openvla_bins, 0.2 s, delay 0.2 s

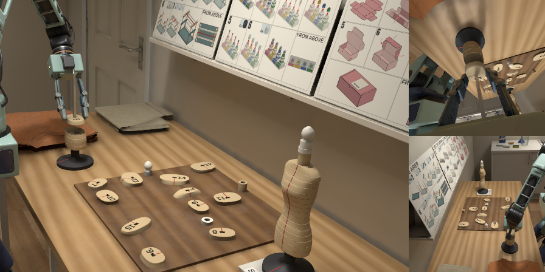R -394 -71 1528, 23 95 -22, 87 -11 47, 50. Base. Camera 634, 7 -94 -33

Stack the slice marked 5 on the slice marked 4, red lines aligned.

127 134 130 128 128 128 85 128 128 128
